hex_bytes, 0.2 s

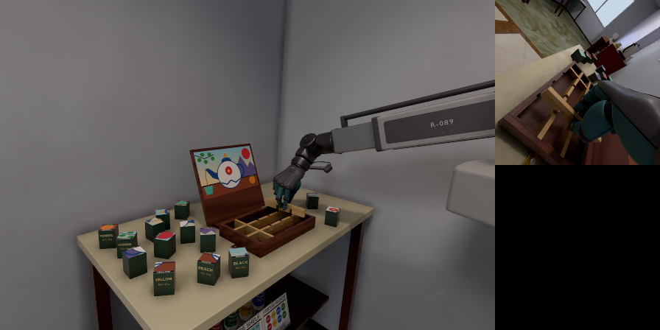R 138 329 865, -16 98 8, -65 -4 -76, 4, tips 15 37 121, 23 56 122, 6 56 123, -8 28 65, -17 31 57. Base. Camera 390, 1 22 98, 100 -4 0

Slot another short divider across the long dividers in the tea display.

80E7EF8158147BB7F9FFF800800800800800800800800800800800800800800800800800800
